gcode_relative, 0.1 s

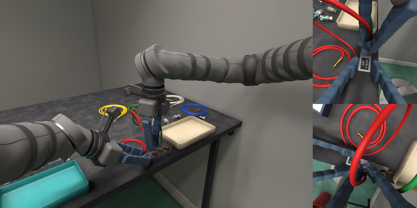R 486 -240 51, 1 0 -100, 12 -99 0, 6. L 499 -202 25, -31 -75 -59, -92 38 0, 27. Camera 234 183 396, 46 -80 -39, -86 -50 1

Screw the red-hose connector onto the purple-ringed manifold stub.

T1 G91 G1 X0.0 Y0.0 Z1.0 A0.0 B0.0 C2.0 S20.8
T2 G91 G1 X0.0 Y0.0 Z0.0 A0.0 B0.0 C0.0 S16.9
